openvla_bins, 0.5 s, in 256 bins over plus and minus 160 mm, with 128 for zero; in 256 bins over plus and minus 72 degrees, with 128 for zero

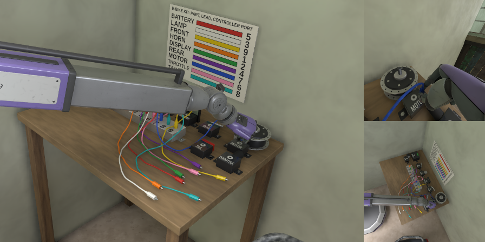R 202 47 1176, 1 50 86, 98 17 -11, 0, tips 14 39 122, 17 60 122, 7 32 70, -8 29 64, -17 31 56. Base. Camera 663, 9 -87 -48

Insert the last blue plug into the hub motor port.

128 129 129 128 128 128 0 126 116 137 125 142 136 128 129 127 128 128 128 128 128 127 128 128 128
